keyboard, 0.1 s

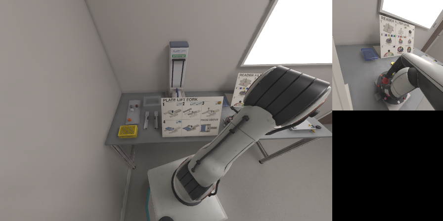R 507 692 511, -14 94 31, 76 -9 64, 9, tips 22 45 176, 22 87 179, 9 63 94, -14 59 83, -31 58 76. Base. Camera 767, 0 76 65, 100 0 0

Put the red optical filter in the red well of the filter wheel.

> f2 x9
